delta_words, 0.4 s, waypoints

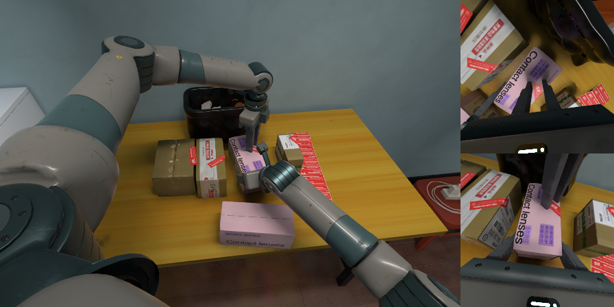R 79 663 554, -17 73 66, 97 -1 26, 93. L 76 607 643, 0 100 0, 46 0 89, 27. Camera 707, 0 71 70, 100 0 0

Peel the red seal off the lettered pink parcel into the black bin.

R near 1 tipaway 0 close 10 L down 2 tipaway 0 close 3
